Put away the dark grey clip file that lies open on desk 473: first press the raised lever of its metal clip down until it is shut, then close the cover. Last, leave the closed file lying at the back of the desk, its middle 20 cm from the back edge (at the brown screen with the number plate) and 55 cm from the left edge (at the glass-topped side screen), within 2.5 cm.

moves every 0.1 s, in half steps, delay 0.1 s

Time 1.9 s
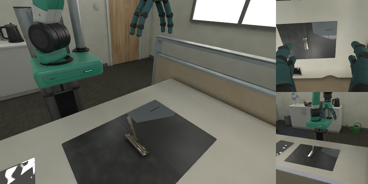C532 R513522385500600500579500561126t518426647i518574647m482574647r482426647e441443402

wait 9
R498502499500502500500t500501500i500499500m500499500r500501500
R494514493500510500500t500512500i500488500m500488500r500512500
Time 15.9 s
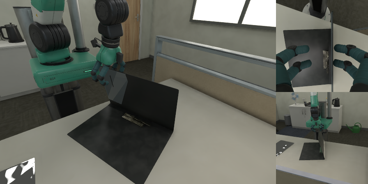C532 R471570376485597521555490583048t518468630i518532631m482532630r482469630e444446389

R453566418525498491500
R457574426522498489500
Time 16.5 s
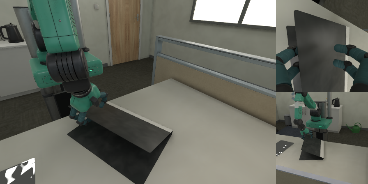C532 R458594355498589546551462577048t518468630i518532631m482532630r482469630e446465352

R480582470507502488500
R480564470506502491500
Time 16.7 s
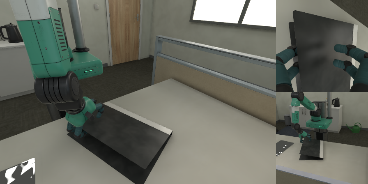C532 R456606351503587550549455575048t518468630i518532631m482532630r482469630e444478338

R479544468502502494500t500499504i500506508m500506509r500493509
R478520465t500490514i500518515m500518516r500481516
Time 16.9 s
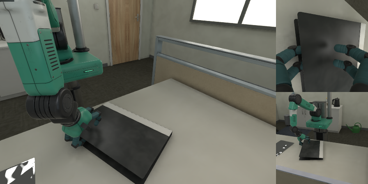C532 R453611347506586551548453574050t518468631i518533633m482533632r482467633e442484333

R477502467497500501500t500472516i500524513m500524514r500476514
R480482481491496511500t500457509i500534507m500534507r500453508
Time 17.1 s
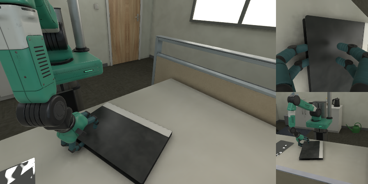C532 R451610344506586550548454574077t518456644i518549645m482549645r482469642e439484332

R482470501486496523500t500468502i500525502m500525502r500445500
R482472538486494529500t500472496r500451494
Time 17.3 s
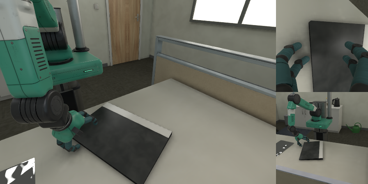C532 R449607343501588547549459577114t518436648i518565647m482565647r482456650e439482334

R482482570488494534500t500494498r500463488
R486484593490496535500t500501500r500498498
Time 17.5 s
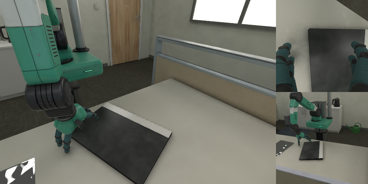C532 R447605348490590542552468579126t518422645i518574646m482574647r482417644e442477339

R489486608488496536500t500505501r500511504
R487490611488496534500t500503501r500511504
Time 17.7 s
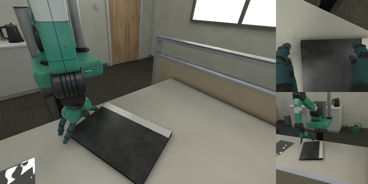C532 R445603358478590538554479581126t518424646i518574646m482574647r482417644e448474345

R487492607491496533500r500506501
R486492592492498529500
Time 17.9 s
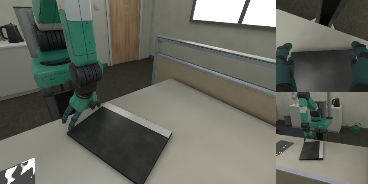C532 R443602372464587533555491583126t518426646i518574646m482574647r482426647e461472357

R490494572493498523500
R495498539
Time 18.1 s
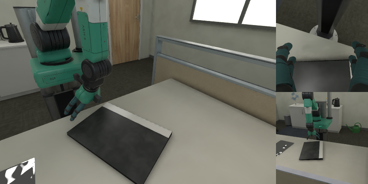C532 R442602379457585531555497584126t518426646i518574646m482574647r482426646e465473360

R498500514500500504500
hold
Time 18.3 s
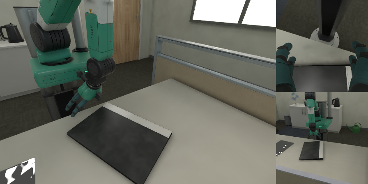C532 R442602382454584530554500584126t518426646i518574646m482574647r482426646e469473365

hold
R501524498
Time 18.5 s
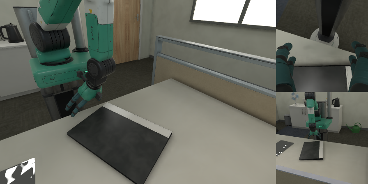C532 R442601382454584530555500584126t518426646i518574646m482574647r482426646e469473365

R502548496
R513548490
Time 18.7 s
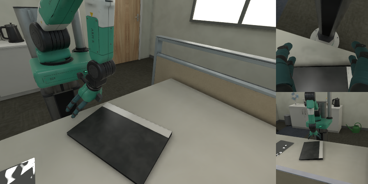C532 R442606382454584530555500584126t518426646i518574646m482574647r482426646e472478362

R523530486
R532514481497500497500
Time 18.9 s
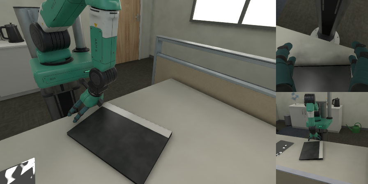C532 R444610380454583530555500584126t518426646i518574646m482574647r482426646e474482361

R544506472496502494500
R563502463493504491500
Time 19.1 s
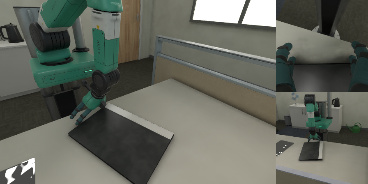C532 R447611379455584529555500584126t518426646i518574646m482574647r482426646e474482361

R574502457491506485500
R581502455488510482500
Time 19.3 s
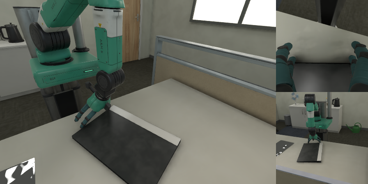C532 R456611373460588527557500582126t518426646i518574646m482574647r482426646e474481362

R585502455486512481500
R586502457484512481500
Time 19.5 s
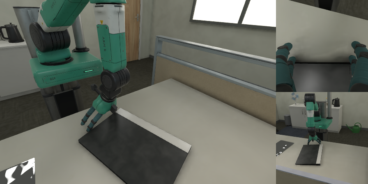C532 R466611368468591524560500580126t518426646i518574646m482574647r482426646e473480362

R586502459484512481500
R584502459482514480500
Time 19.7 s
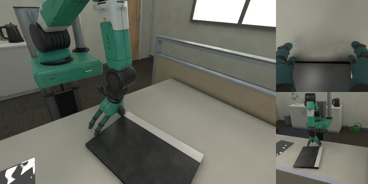C532 R475611364475595520564501577126t518426646i518574646m482574647r482426646e474479363

R585504457482514480500
R583504456482514480500
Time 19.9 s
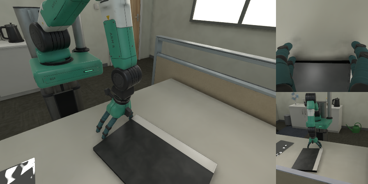C532 R482612360481597516567501575126t518426646i518574646m482574647r482426646e474479363

R583504454482514480500
R582502453485514483500
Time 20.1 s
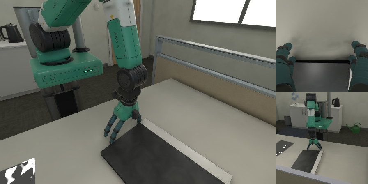C532 R493612354490599509571501570126t518426646i518574646m482574647r482426646e475480364

R582502452486514486500
R579504448489512489500
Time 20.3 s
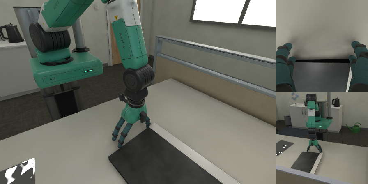C532 R502613348495600505575500566126t518426646i518574646m482574647r482426646e477482364

R577502443490510492500
R571502436493508495500
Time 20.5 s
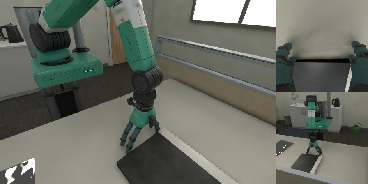C532 R510613342498600502577500563126t518426646i518574646m482574647r482426646e478486363

R567500432
R552502441499502497500
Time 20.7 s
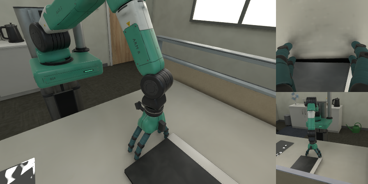C532 R516613337499600500579501562126t518426646i518574646m482574647r482426646e479488362

R539502453
R530500463
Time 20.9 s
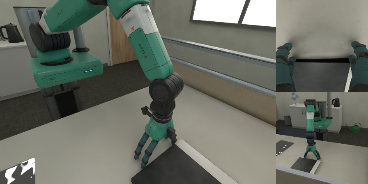C532 R521613331499600500579500562126t518426646i518574646m482574647r482426646e480492359

R523500470
R513500484
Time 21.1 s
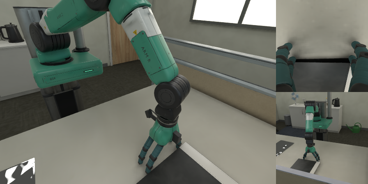C532 R524613327500600500579500562126t518426646i518574646m482574647r482426646e481496358

R505500493
hold
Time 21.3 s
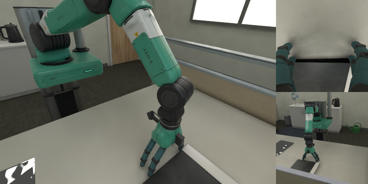C532 R525613326500600500579500562126t518426646i518574646m482574647r482426646e481497357

hold
R487490516
R473478534
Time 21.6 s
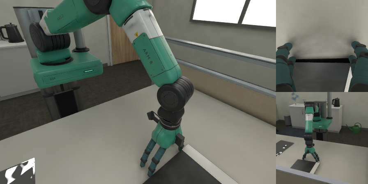C532 R525613325500600500579500562126t518426646i518574646m482574647r482426646e481497357

R467452543
R469432539
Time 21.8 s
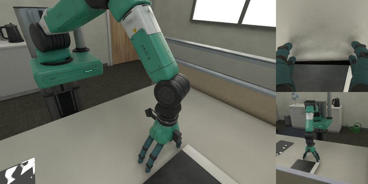C532 R522611329500600500579500562126t518426646i518574646m482574647r482426646e480493359

R472420536
R476420533
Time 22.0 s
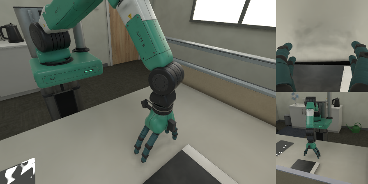C532 R519604333500600500579500562126t518426646i518574646m482574647r482426646e477485362

R481430527
R484446517
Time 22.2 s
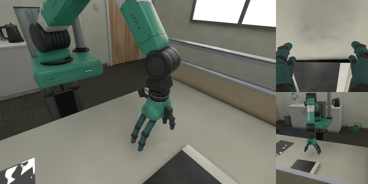C532 R516593338500600500579500562126t518426646i518574646m482574647r482426646e472474367

R492472510
hold
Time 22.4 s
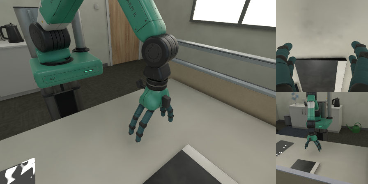C532 R514588339500600500579500562126t518426646i518574646m482574647r482426646e470471369

R500500500
hold
